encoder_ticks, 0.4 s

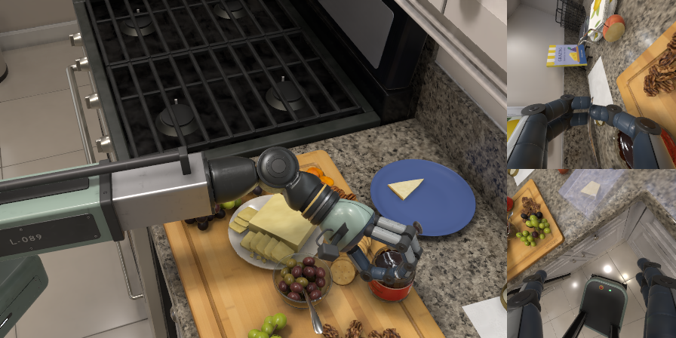R joints -12 117 28 16 -96 92, 509 -8 1100, 28 34 -90, 28 -92 -26, 126, tips 0 -75 146, 12 74 147, -12 74 147. L joints 36 94 116 56 -49 -55, 706 460 1063, 92 -11 -37, -38 -11 -92, 0, tips 0 5 128, 12 -7 130, -12 -9 130. Torso joints 608. Camera 717 -98 1788, -30 64 -71, 90 43 1
1917,3378,28,2230,955,3096,126,0,-75,146,12,74,147,-12,74,147,2460,3117,116,2690,1487,1424,0,0,5,128,12,-7,130,-12,-9,130,608

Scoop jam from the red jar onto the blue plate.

1917,3378,28,2230,955,3096,126,0,-75,146,12,74,147,-12,74,147,2496,3103,188,2681,1519,1576,0,0,-3,123,12,3,124,-12,-2,125,608
